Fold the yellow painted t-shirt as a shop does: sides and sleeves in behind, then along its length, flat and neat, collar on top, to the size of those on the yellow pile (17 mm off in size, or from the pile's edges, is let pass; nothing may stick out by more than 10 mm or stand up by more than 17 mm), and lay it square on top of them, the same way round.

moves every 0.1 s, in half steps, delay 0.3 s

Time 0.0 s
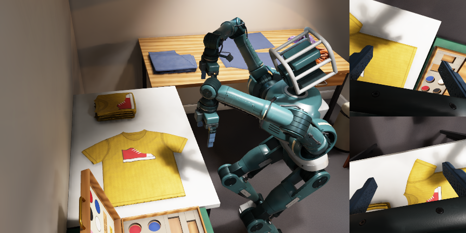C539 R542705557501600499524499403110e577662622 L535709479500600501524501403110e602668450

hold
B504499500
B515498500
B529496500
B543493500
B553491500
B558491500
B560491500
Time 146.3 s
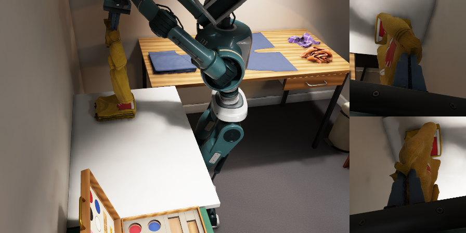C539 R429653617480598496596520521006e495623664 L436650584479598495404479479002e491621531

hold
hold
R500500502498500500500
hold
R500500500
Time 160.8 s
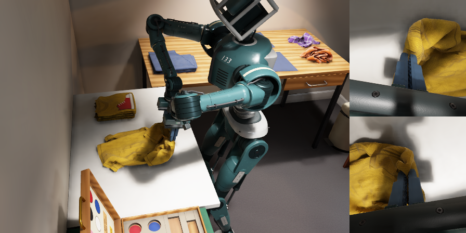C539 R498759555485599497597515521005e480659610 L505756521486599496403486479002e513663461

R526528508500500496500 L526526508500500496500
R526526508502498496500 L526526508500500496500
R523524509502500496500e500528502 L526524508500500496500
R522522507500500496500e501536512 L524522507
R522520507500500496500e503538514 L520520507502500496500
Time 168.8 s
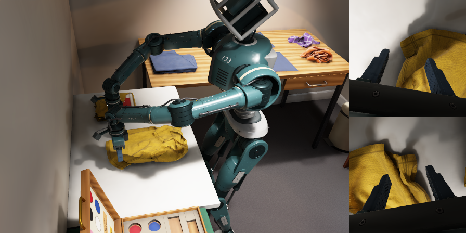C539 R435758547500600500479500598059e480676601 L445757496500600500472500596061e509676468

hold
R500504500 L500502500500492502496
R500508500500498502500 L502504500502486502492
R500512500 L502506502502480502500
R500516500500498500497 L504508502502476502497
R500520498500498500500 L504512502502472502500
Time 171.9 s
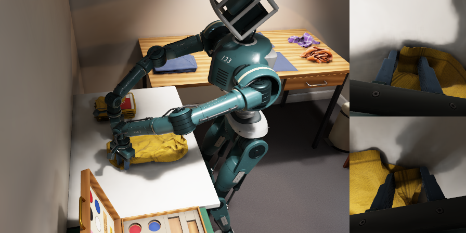C539 R435776546500600500475500597042e483689595 L448775497495600504422494563036e511685469

L502500498
hold
hold
hold
R500500498500500500495 L500500500500500500495
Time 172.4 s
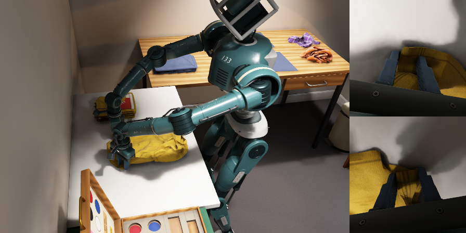C539 R435776546500600500475500597035e483689595 L448775497495600504422494563031e511685468

hold
hold
hold
R500500500500500500493 L500500500500500500495
hold
hold
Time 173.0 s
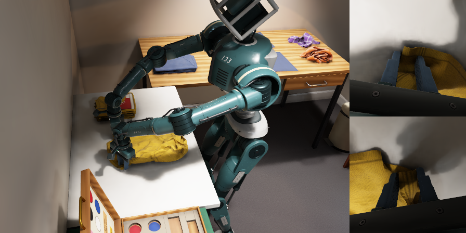C539 R435776546500600500475500597030e483689595 L448775497495600504422494563026e511685468

hold
R500500500500500500495 L502500498500500500495
hold
hold
hold
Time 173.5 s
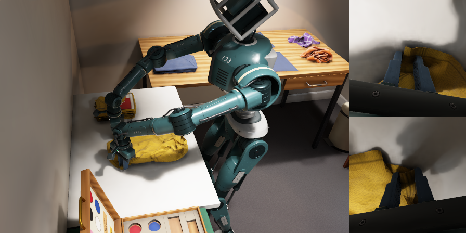C539 R435776546500600500475500597018e483689595 L449775496495600504422494563016e511685468

R500500500500500500493 L500500500500500500495
hold
hold
hold
R500500498500500500497 L502500500500500500497
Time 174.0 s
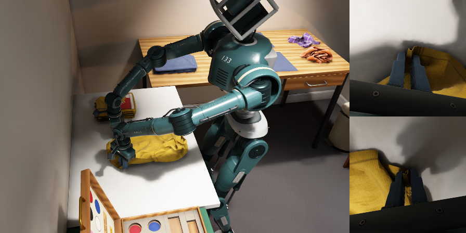C539 R435776546500600500475500597011e483689595 L449775496495600504422494563011e511685468

R502500498500500500497
R502500500500500500497
hold
R500500500500500500504
R500500498500500500495 L500500498500500500495
hold
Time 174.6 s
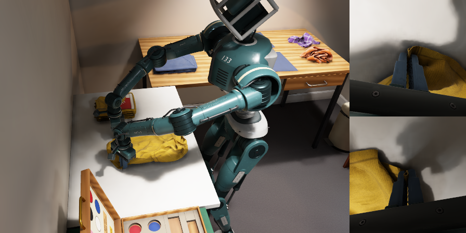C539 R436776546500600500475500597004e483689595 L449775496495600504422494563006e511685468

hold
hold
hold
hold
hold
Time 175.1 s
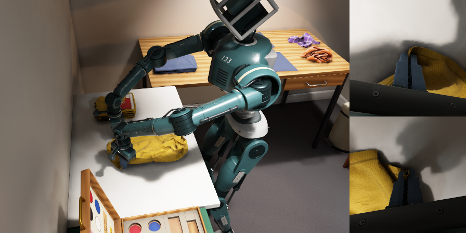C539 R436776546500600500475500597003e483689594 L449775496495600504422494563002e511685467

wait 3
R502492502498500500500 L502494500502504502500
R504484504496502502500e489478521 L504488498502508504500
R506478504496502504500 L506480496502512504500
R508474504494500504500 L506476496502514504500
R510470505492500505500 L508472497502516506500
R512464507492500505500 L510470497501520508500
R513462509494500506500 L512466497501520508500e512464471
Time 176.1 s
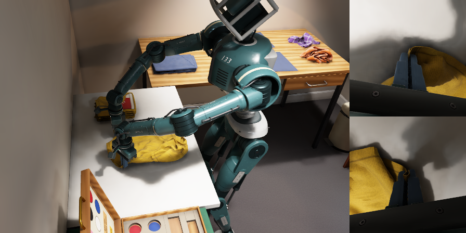C539 R437772547497600497476503597003e481684601 L450772496493600505428491569002e512681463

R514458507492500507500 L512462497500520508500e514464471
R516456507492500507500 L512458499499520510500e516468469
R519454509492500507500 L516458499499518510500e518464469
R521450509491500509500 L518452499501516510500
R523448509489500509500 L520450499501516512500
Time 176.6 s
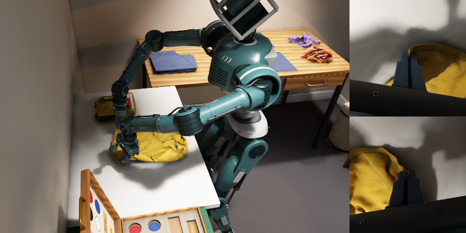C539 R440762549490599489476508597003e480674613 L453762495485599507443485581002e516673455

R525446510489502509500 L522448501499516512500
R525444510491502509500 L522444501499516512500
R529442510491502509500e513456541 L526440504499516514500
R531440510491502509500 L528438504499516514500e534462470
R531440510491502509500 L530438504497514512500e534460474
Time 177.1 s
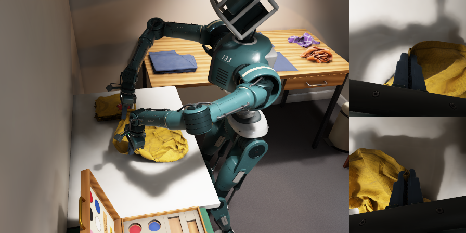C539 R446748552481596481476514596003e482664626 L459748495475596510457480588002e523663446

R531438512492502507500 L530436504497512512500e536462474
R533438512494502508500 L532438506499512512500e538468474
R535436510494502508500 L532434506499510512500
R535436510494500508500 L534434506499508510500
R535436510494500506500 L534432508499506510500
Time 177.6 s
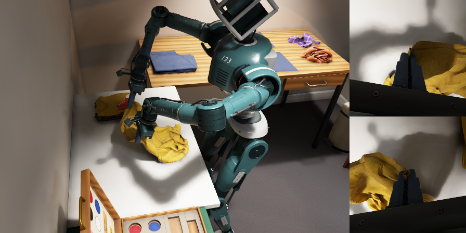C539 R455731554472593474476519595003e487654637 L467731497465593512472477593002e533653438

R535436510494500506500 L534432508501504508500
R535436510496500506500 L534432506502502506500
R535436510496500504500 L534434506502502506500
R535434510496500504500 L534434508502504506500e537472490
R535436510496500504500 L533434510500504508500
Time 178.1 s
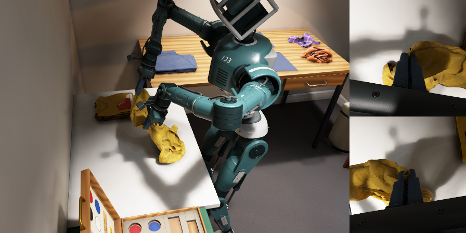C539 R464714557466589470475523594003e493647646 L476713498457589514479475594002e543647432

R535436510496500506500e529474524 L534434508500502506500
R535438510496500506500e531474524 L536436508502502506500
R535438510496500504500e529478522 L536436508502502506500
R535440510496500502500e527482520 L533438510502502506500
R533442510496500504500e527482518 L531440510500502504500
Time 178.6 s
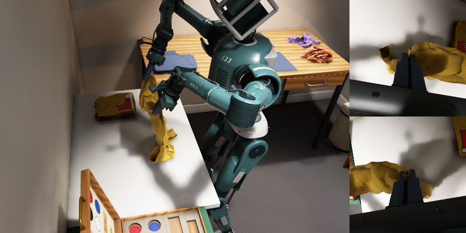C539 R474696560462586466474525593003e500641653 L486695501452586516483473595002e553641430

R533444510 L532442508500502504500
R534444508498498502500 L534444508
R532448508498498502500 L532446508502502504500
R530450508498500502500 L530448508
R530452508498500502500 L530450508e522482503
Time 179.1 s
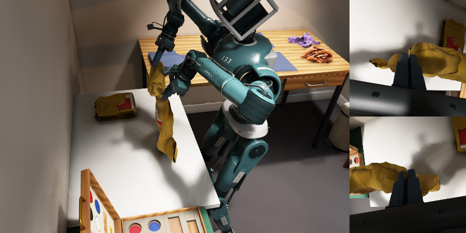C539 R483681563459584463473527592003e507636658 L495679503448584517485472595002e561636429

R528456508 L528454508500500502500e522480503
R526458508 L526456508
R524460505498500500500 L524458505502500502500
R522466505 L522464505
R520468503e516484503 L522466505
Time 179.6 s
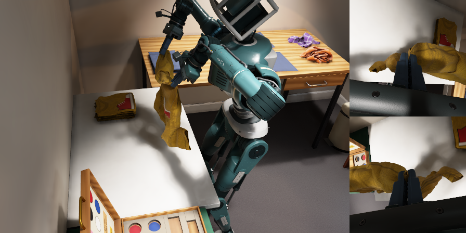C539 R491668565458583462473528592003e512632660 L503666505446582517487471595002e566632430

R518472505 L520470505
R516474505500500502500 L516474505
R512480503 L512480503
R510484503 L510484503
R506490500 L506490502
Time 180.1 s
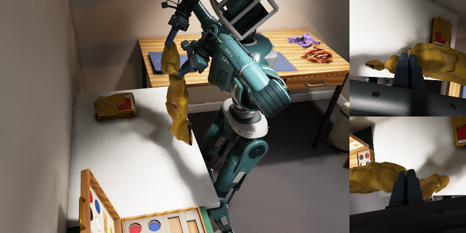C539 R496660566458582462473529592003e516629661 L509658506446582518487471595002e569630430

hold
R500500500 L500500500500502502500
hold
hold
hold
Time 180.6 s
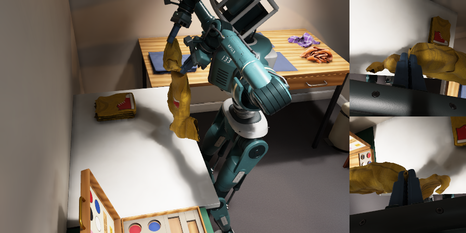C539 R497657566457582462473529592003e516628661 L510655507445582518487471595002e569629431

hold
hold
hold
hold
hold
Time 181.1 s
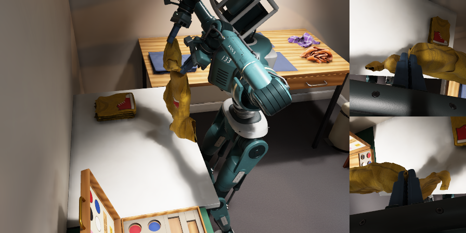C539 R497657566457582462472529592003e516628661 L510656507445582518488471595002e569629431

hold
hold
hold
hold
hold
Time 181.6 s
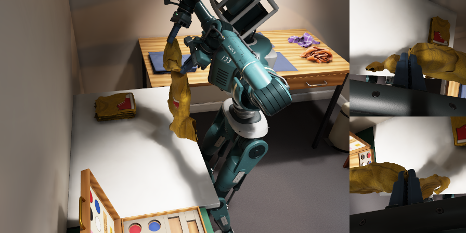C539 R497657566457582462472529592003e516628661 L510656507445582518488471595002e569629431

hold
hold
hold
hold
hold
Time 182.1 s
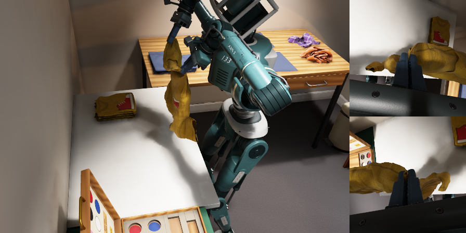C539 R497657566457582462472529592003e516628661 L510656507445582518488471595002e569629431

hold
R502500502 L502500498
R502500504 L504500498
R504500506 L506498496
R504500506 L506498496
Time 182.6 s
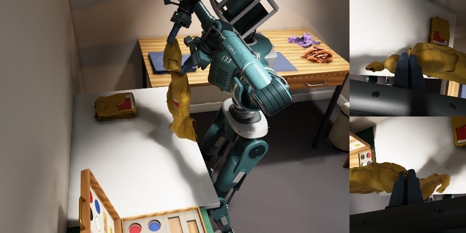C539 R497657566457582462472529592003e516628661 L510656506445582518488471595002e570630430

R503500508 L506500494
R503500508 L506500494
R504500506 L506500496
R504500504 L506500498
R502500504
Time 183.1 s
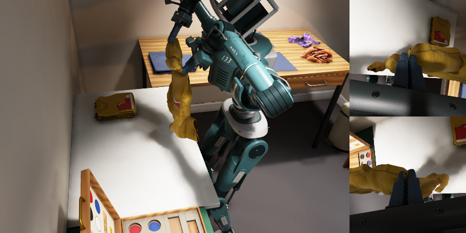C539 R498657568457582462472529592003e517630662 L512655505445582518488471595002e571631429

L500500498
hold
hold
hold
hold
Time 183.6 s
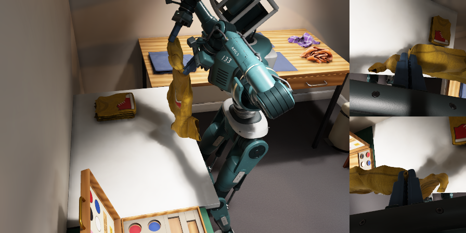C539 R498657569457582462472529592003e518630663 L513655505445582518488471595002e571631429

hold
B495500500
B484500500
B468500501
B454500501
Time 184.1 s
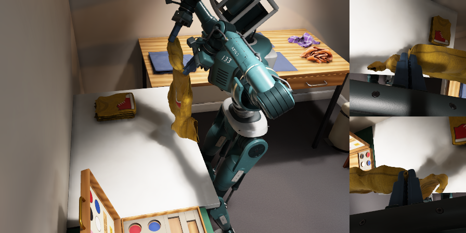C539 R499658569457582462473529592003e518630663 L513656505445582518488471595002e572631429

B445500501
B443500501
B446500502
B454500501
B465500501
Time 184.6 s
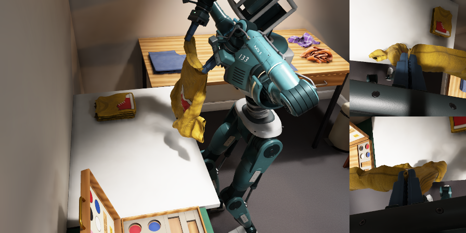C539 R522657574457582462472529592003e541630668 L537655510445582518488471595002e596631434

B481500500
hold
L492502499500500498500
hold
L502500500
